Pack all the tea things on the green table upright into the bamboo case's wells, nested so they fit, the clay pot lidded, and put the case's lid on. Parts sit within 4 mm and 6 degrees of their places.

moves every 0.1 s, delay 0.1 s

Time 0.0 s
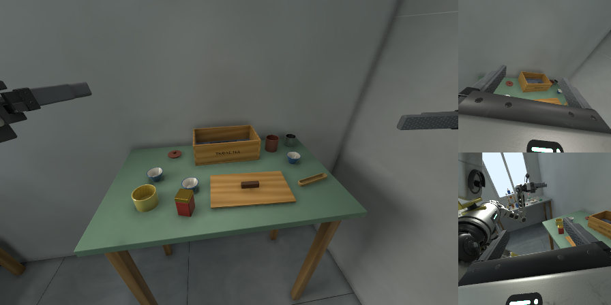C533 R561526295400507506506499600110e611581252 L431520328532507594593481469110e404585258 E491533

hold
B504500500
B514500500
B527500500
B540500500
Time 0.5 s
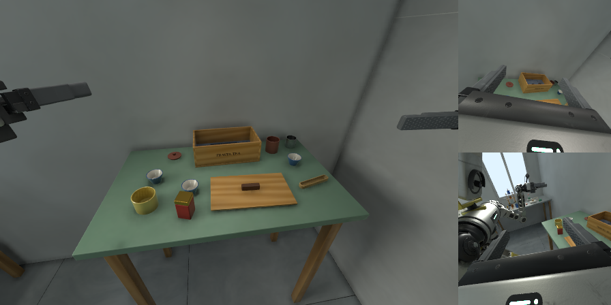C533 R561526299400507506506499600110e610582256 L430520332532507594593481469110e403585262 E491533

B551500500
B558500500
B562500500
B562500500
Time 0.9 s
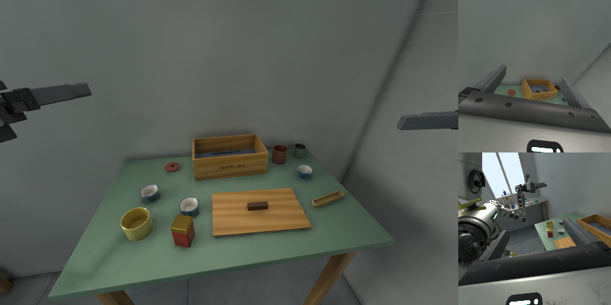C533 R560525302400507507507499600110e609580258 L430518336533507594593481469110e402584267 E491533

B559500500
B553500500
B545500500
B534500499
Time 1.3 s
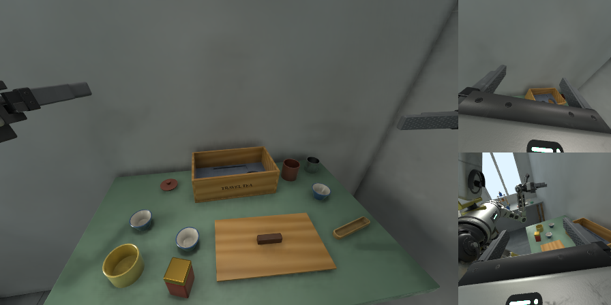C533 R560523299400507506506500600110e610578255 L430517332532507594593481469110e403582261 E491533

B521500499
hold
hold
B500500500
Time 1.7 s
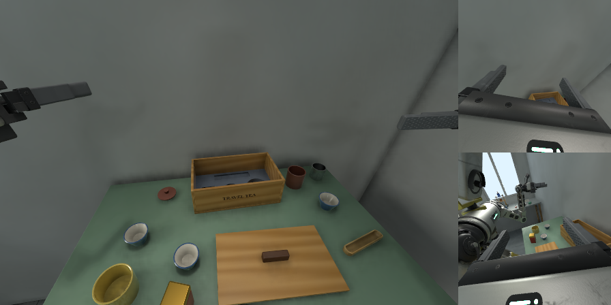C534 R561527288400507506506499600110e611582245 L431521322533507594593481469110e404586252 E491533

E500510
E500532
E500554
E500562
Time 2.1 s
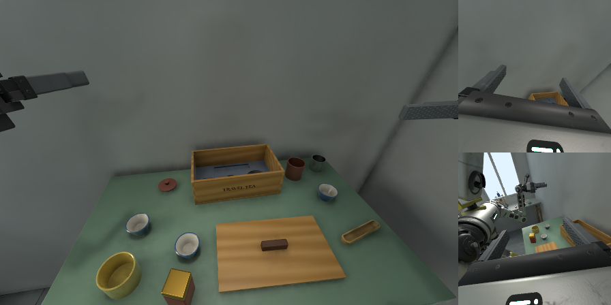C536 R561526289400507506506499600110e611581245 L431520323533507594593481469110e404585253 E491541

E500549
hold
hold
hold
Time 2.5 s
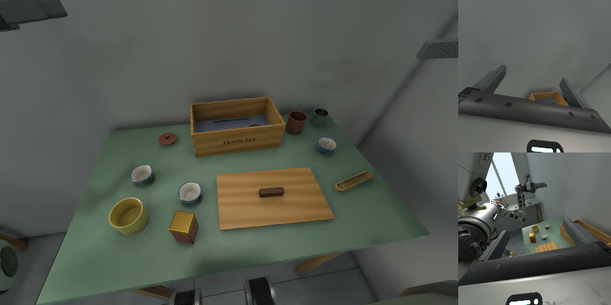C548 R560522300400507506506499600110e610578256 L430516334533507594593481469110e403582263 E491549

hold
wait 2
L498498499499500500500
L496498498498500501500
L491507495496500503500
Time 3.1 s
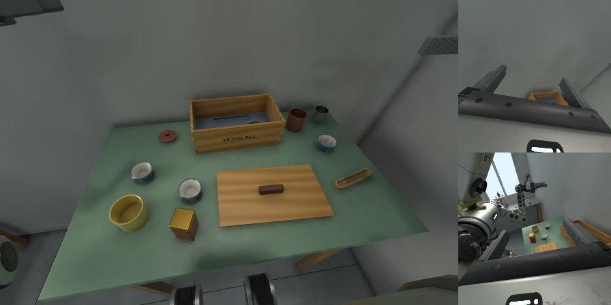C549 R560522300400507506506499600110e610578257 L429515333533508594593481469110e402580264 E491549

L486521492493500505500
L479534488490500506500
L474542485488499508500
L472545484487499509500e493510467
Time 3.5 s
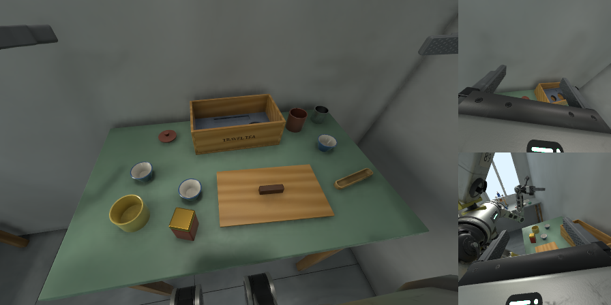C549 R560522300400507506506499600110e610578257 L421528328531524592595485472110e397583253 E491549

L472546483486500509500
L471547483486500508500
L471546483486499508500
L471545483486499509500
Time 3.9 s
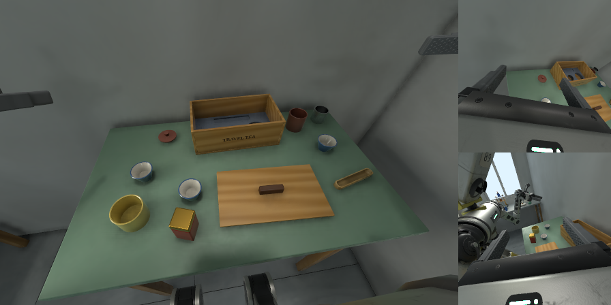C549 R560522300400507506506499600110e610578257 L407551320525548584597493475110e396586239 E491549

L472543484487499509500e500503474
L476537486489500507500e501503480
L482529489491500505500
L488519493494499504500
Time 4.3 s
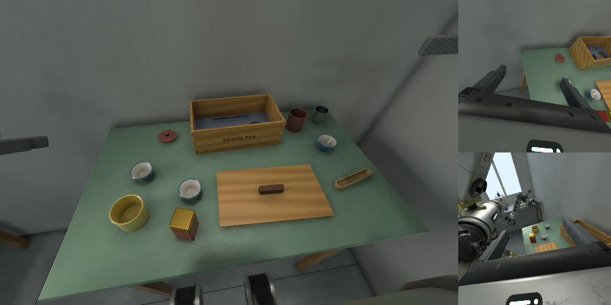C549 R560522300400507506506499600110e610578257 L398564315520561577597498476110e396587229 E491549

L493511496496499503500
L497505498
hold
hold
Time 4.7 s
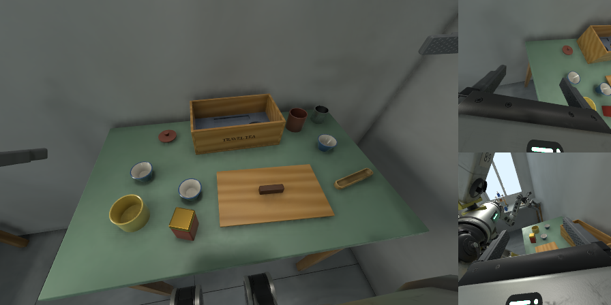C549 R560522300400507506506499600110e610577257 L396567314518564574597500476110e395587228 E491549

L500500500
hold
R500500501
R499500503500500501500
R498499506499500503500e496503505
R496499510499499504500e493505509
R495498513498499505500e492505511
